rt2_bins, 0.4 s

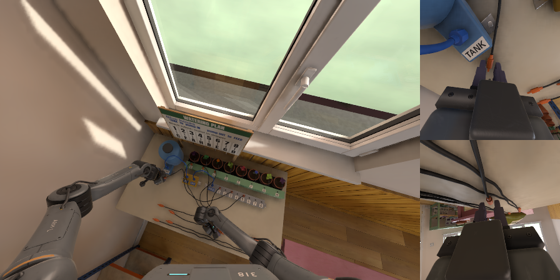R 59 -59 29, -46 -50 -73, 73 -68 0, 20. L 368 328 28, 0 -1 -100, -90 -43 0, 20. Base. Head 0 66. Camera 219 0 1018, 41 0 -91, 0 -100 0

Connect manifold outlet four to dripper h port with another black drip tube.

0 124 131 125 125 131 128 200 128 128 120 132 131 128 200 128 128 128 128 128
